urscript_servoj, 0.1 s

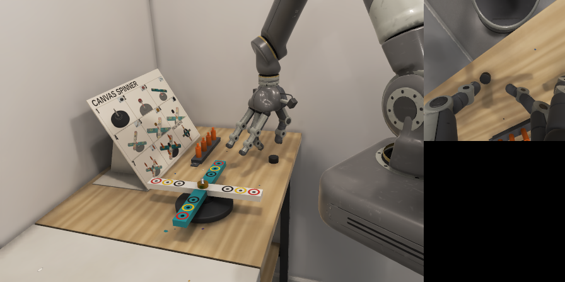R joints 15 28 1 114 -12 44 -110, 534 -119 83, 0 0 -100, 9 100 0, 50, tips 0 -40 176, 30 122 160, 0 33 178, -30 125 157. Torso joints 757. Base. Camera -157 606 508, 74 -55 -39, -61 -79 -6
servoj([0.2597, 0.4918, 0.0146, 1.9888, -0.2054, 0.7725, -1.9276])
rq_move(171)
set_thumb([0.000, -0.040, 0.176])
set_index([0.030, 0.122, 0.160])
set_middle([0.000, 0.033, 0.178])
set_ring([-0.030, 0.125, 0.157])
set_torso([0.757])
set_base([0.000, 0.000, 0.0000])

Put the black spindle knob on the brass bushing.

servoj([0.3201, 0.5355, 0.0423, 1.9643, -0.2249, 0.7507, -2.0600])
rq_move(179)
set_thumb([0.000, -0.037, 0.176])
set_index([0.030, 0.125, 0.157])
set_middle([0.000, 0.032, 0.178])
set_ring([-0.030, 0.126, 0.157])
set_base([0.000, 0.000, -0.0001])
